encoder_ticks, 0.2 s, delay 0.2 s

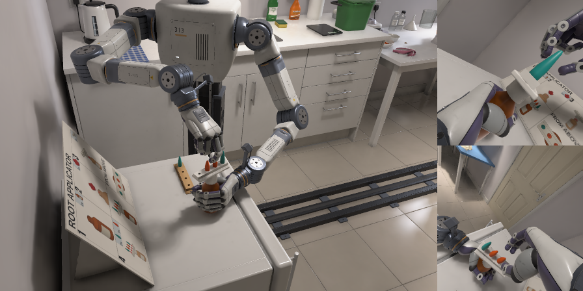R joints 85 7 -81 81 71 -60 18, 567 153 1062, 4 1 -100, 54 84 3, 26, tips 15 26 124, 24 67 125, 6 68 125, -10 40 66, -21 39 60. L joints 7 31 -25 92 133 -14 -17, 574 118 921, 28 -96 -6, -96 -28 -5, 0, tips 16 -35 121, 20 -54 122, 5 -45 120, -13 -49 120, -27 -61 108. Torso joints 746. Base. Camera 1333 311 1638, -81 -14 -57, -19 98 3
3010,2123,1121,2970,2851,1363,2257,26,15,26,124,24,67,125,6,68,125,-10,40,66,-21,39,60,2127,2397,1759,3097,3562,1887,1853,0,16,-35,121,20,-54,122,5,-45,120,-13,-49,120,-27,-61,108,746,0,0,2048

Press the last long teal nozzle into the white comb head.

3030,2196,1112,3122,2816,1324,2392,28,15,26,125,23,68,125,6,68,125,-10,40,66,-21,39,60,2126,2392,1761,3091,3564,1883,1851,0,15,-59,112,20,-42,118,5,-45,120,-13,-49,119,-26,-60,108,745,0,0,2048
